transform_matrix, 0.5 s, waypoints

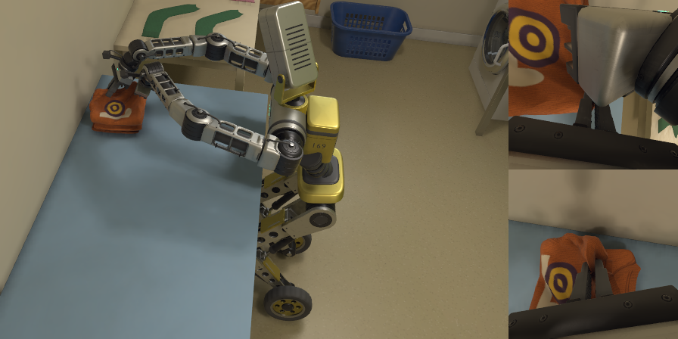R 708 -136 104, 53 18 -83, 39 -92 5, 8. L 598 -159 118, 37 -51 -78, -14 -86 49, 7. Base. Camera 179 1479 1368, -2 -72 -70, -99 -7 10
right matrix: 0.754 0.386 0.531 0.708 0.346 -0.921 0.177 -0.136 0.558 0.050 -0.828 0.104; gripper: 0.008
left matrix: 0.918 -0.144 0.370 0.598 0.072 -0.857 -0.510 -0.159 0.390 0.495 -0.776 0.118; gripper: 0.007
base: 0.000 0.000 0.000

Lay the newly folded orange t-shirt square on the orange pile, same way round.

right matrix: 0.750 0.385 0.538 0.708 0.347 -0.921 0.174 -0.132 0.563 0.056 -0.825 0.110
left matrix: 0.920 -0.146 0.363 0.597 0.065 -0.858 -0.509 -0.157 0.385 0.493 -0.780 0.124
